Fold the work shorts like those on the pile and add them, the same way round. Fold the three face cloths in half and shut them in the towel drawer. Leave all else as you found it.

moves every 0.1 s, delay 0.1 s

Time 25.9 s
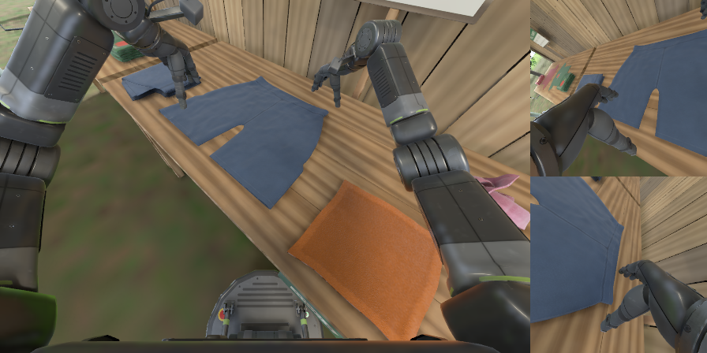C556 R553590398512599507447500585096t515488623i521606624m504606625r487607622l472604602e580570304 L453562358500600500500500400096t515512623i521394624m504394625r487393622l472396602e398556295 E500547

L502499497r500501500
R500500500t500506501i500494501m500494500r500494500l500496502 L508500490500497500500t500494501i500506501m500506500r500506500l500504502
R500502501t500511501i500489501m500488500r500488500l500491504 L517501482500494500500t500489501i500511501m500512500r500512500l500509504e504494503
R500504502t500511501i500488501m500488500r500488500 L528503473500491500500t500488501i500512501m500512500r500512500e505484504
R500505503t500512500i500488500m500488500r500488500 L534505467500488500500t500487500i500512500m500512500r500512500e507475505
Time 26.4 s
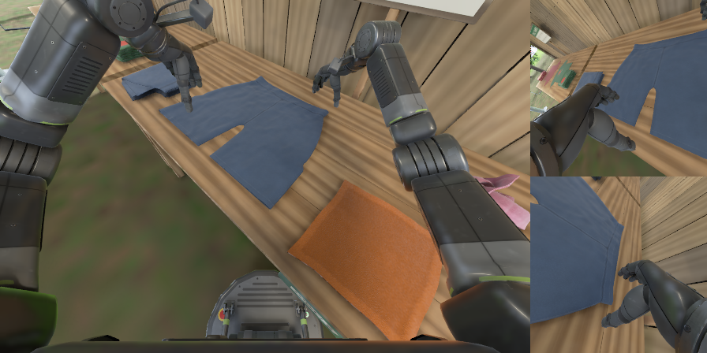C556 R553591398512599507447500585086t515496624i521597626m504598625r488598622l472598605e580570304 L457563353500600500506500400086t515504624i521403626m504402625r487402622l472402605e399556295 E500547

R500506504t500512500i500489500m500488500r500488500l501495503 L537509464500487500500t500488500i500511500m500512500r500512500l501505503e512471507
R500506504t500505500i500499500m500499500r500494500l501494503 L536512465500486500500t500495500i500502500m500502500r500506500l501507503e516469508
R500506504t501518500i500491500m500495500r500494500l501490503 L536516466500486500500t501482499i500509500m500505500r500505500l501510503e521468509
R500506504t500503500i500496500m500496500r500497500 L536518467500485500500t500497500i500503500m500504500l500507501e528470511
R500506504t500512499i500493499l500496500 L535521469500485500500t500489499i500507499e533471511
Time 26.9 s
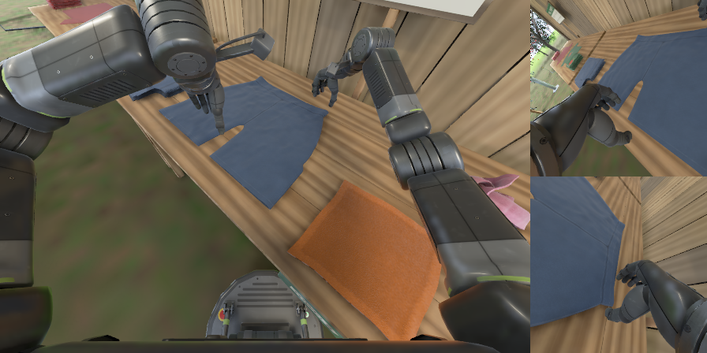C556 R553595401512599507447500585057t516513625i521584626m504587625r488585622l473587609e577569305 L475569337500600501528501404056t516486624i521416626m504413625r488415622l473413609e405542299 E500547

R499506504t499495500i500501500 L534524470500484500500t499505500i500499500r500501500e537470510
R499506504 L533526471499483499500i500499500e544469508
R499506503t500494500 L532528473499483499500e548471506
R500506503500500501500 L531532476500485499500t500503500e550476504
R500504504 L528534479500487500500e548486504
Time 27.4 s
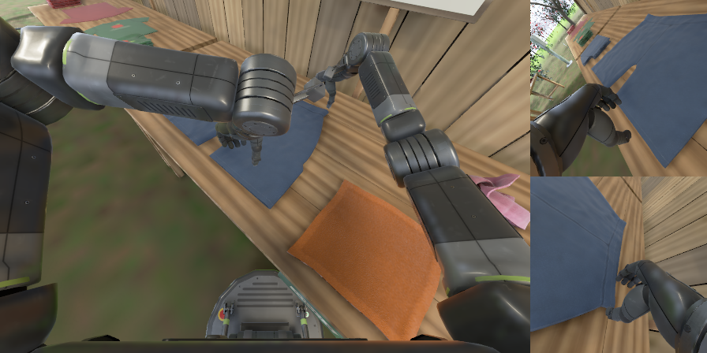C556 R553598403512599507447500585057t515511624i521583626m504583625r488583622l473586609e575568306 L492583323500600500554500416056t515488624i521417625m504417625r488416622l472415609e425527303 E500547

R499505503 L523536483500490500500e541503506
R498505503 L519534488500492500500
R498503503 L514529491500494499500
R499501502 L510521494500495499500
L505512495
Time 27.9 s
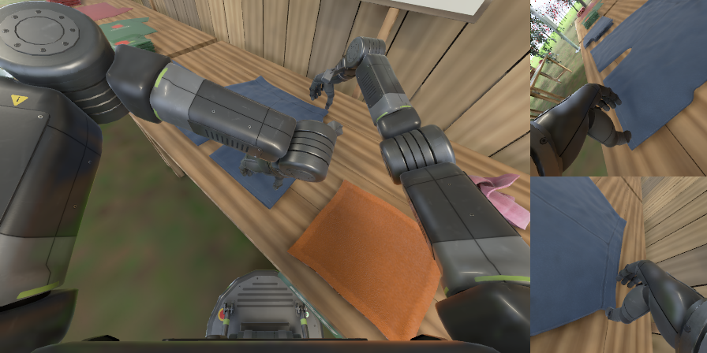C556 R553601405511599507447500585058t515511624i521583626m504583625r488583622l473586609e572567307 L502599316500600500566500425057t515489624i521417625m504417625r488416622l472415609e444527306 E500547

hold
R499499498 L499499499500500500500
hold
hold
hold
hold
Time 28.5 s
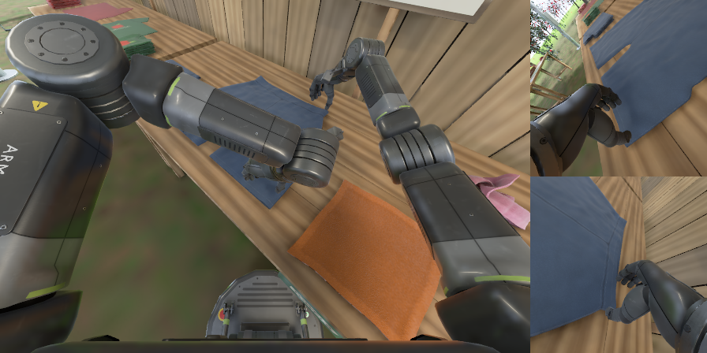C556 R553602406511599507447500585058t515511624i521583626m504583625r488583622l473586609e572566307 L503601316500600500567500426057t515489624i521417625m504417625r488416622l472415609e446530307 E500547

R499498498 L498498498
hold
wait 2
R497504499 L500505500
R496509500 L500511500
R495512501500500499500 L499515500
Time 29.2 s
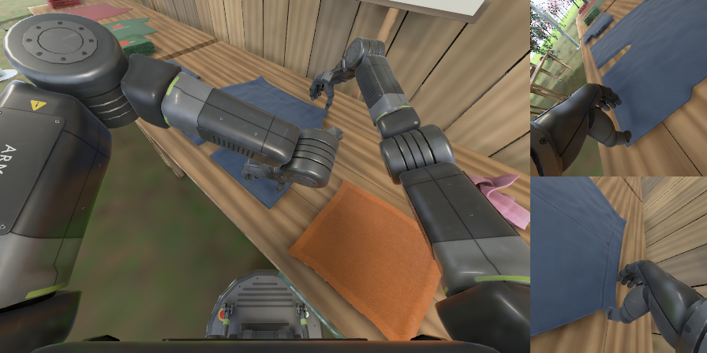C556 R553602406511599507447500585058t515511624i521583626m504583625r488583622l473586609e571567307 L503602316500600500567500426057t515489624i521417625m504417625r488416622l472415609e446530307 E500547

R495512501 L499515499
R495511500 L499514499
R496511500 L500513499
R497506499 L500508499
L499503499
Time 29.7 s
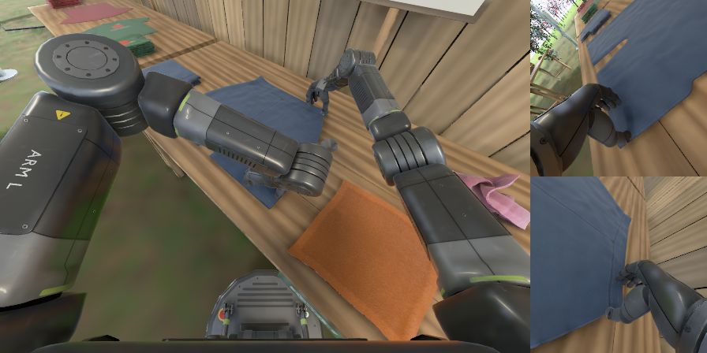C556 R551609406512599507447500585058t515511624i521583626m504583625r488583622l473586609e569568307 L503609316500600500567500426057t515489624i521417625m504417625r488416622l472415609e448535308 E500547

hold
hold
hold
hold
R500500499 L500500499
R500501499 L500501499
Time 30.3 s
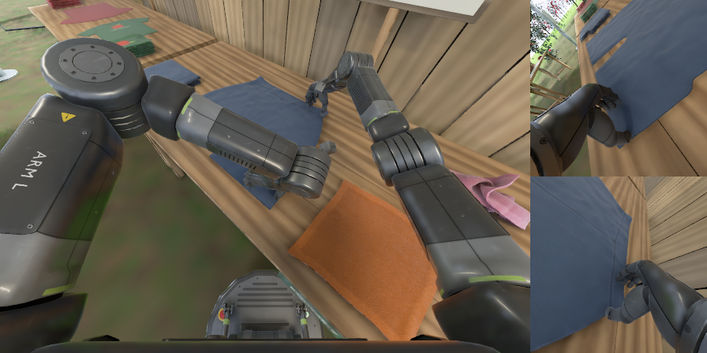C556 R550609407512599507447500585058t515511624i521583626m504583625r488583622l473586609e569568307 L503610316500600500567500426057t515489624i521417625m504417625r488416622l472415609e448535308 E500547

R499502499 L499502499
R499502498 L499502499
R499502498 L499502499
R500502498 L499502499
R500503499 L499503499
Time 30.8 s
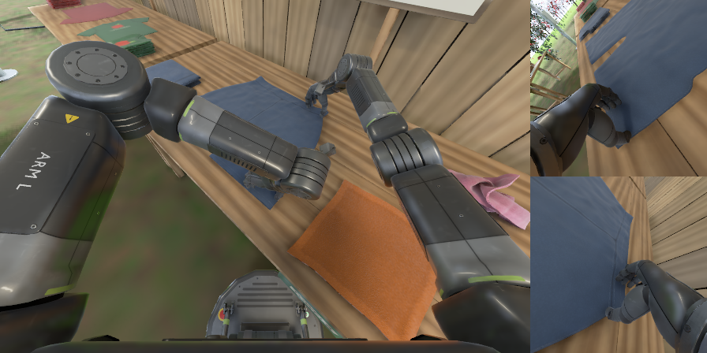C556 R551611407512599507447500585058t515511624i521583626m504583625r488583622l473586609e568569307 L503612316500600500567500426057t515489624i521417625m504417625r488416622l472415609e448536308 E500547

R500503499 L499503499
R499502499 L500502499
R500502498 L500502499
R500502498 L499502499
R500502499 L499502499
